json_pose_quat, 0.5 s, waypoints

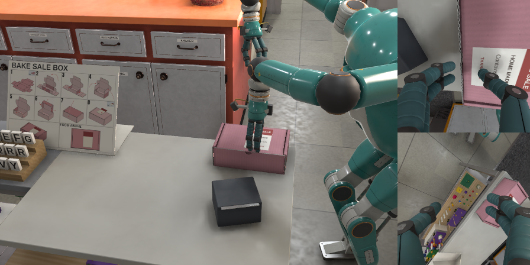R 438 -202 959, -3 34 -94, -38 87 33, 74, tips 0 -46 146, 12 45 147, -12 44 147. L 491 166 860, 6 15 -99, -38 -91 -16, 37, tips 0 32 148, 12 -21 147, -12 -22 147. Base. Camera 692 1195 1600, -2 -83 -55, -100 6 -5
{"right": {"position": [0.438, -0.202, 0.959], "rotation": [0.020, -0.191, 0.966, 0.173], "gripper": 0.074, "thumb": [0.000, -0.046, 0.146], "index": [0.012, 0.045, 0.147], "middle": [-0.012, 0.044, 0.147]}, "left": {"position": [0.491, 0.166, 0.860], "rotation": [0.079, -0.977, 0.198, -0.014], "gripper": 0.037, "thumb": [0.000, 0.032, 0.148], "index": [0.012, -0.021, 0.147], "middle": [-0.012, -0.022, 0.147]}, "base": [0.000, 0.000, 0.000]}

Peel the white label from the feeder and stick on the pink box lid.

{"right": {"gripper": 0.073}, "left": {"position": [0.468, 0.146, 0.842], "rotation": [-0.019, -0.979, 0.202, 0.006], "gripper": 0.028, "thumb": [0.000, 0.024, 0.145], "index": [0.012, -0.022, 0.147]}}
